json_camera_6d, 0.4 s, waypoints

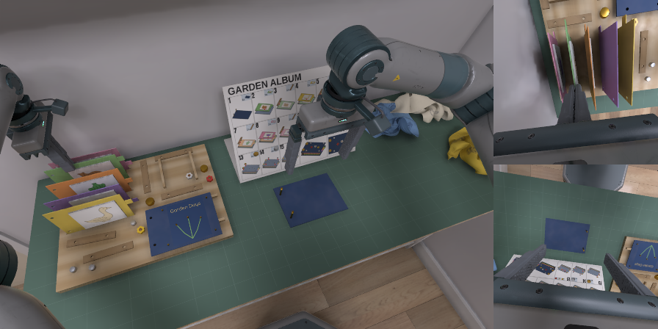R 161 -10 603, -1 57 82, -95 25 -19, 128. L -473 4 698, -1 57 82, 33 78 -54, 1. Base. Camera 1522, 1 -57 -82
{"right": {"position": [0.161, -0.010, 0.603], "rotation": [0.316, 0.778, -0.543, -0.949, 0.254, -0.189], "gripper": 0.128}, "left": {"position": [-0.473, 0.004, 0.698], "rotation": [0.946, -0.260, 0.196, 0.325, 0.776, -0.541], "gripper": 0.001}, "base": [0.000, 0.000, 0.000]}

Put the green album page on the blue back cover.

{"right": {"position": [0.162, -0.010, 0.603], "rotation": [0.316, 0.779, -0.541, -0.949, 0.253, -0.190], "gripper": 0.128}, "left": {"position": [-0.407, -0.045, 0.668], "rotation": [0.945, -0.261, 0.197, 0.327, 0.779, -0.535], "gripper": 0.000}, "base": [0.000, 0.000, 0.000]}
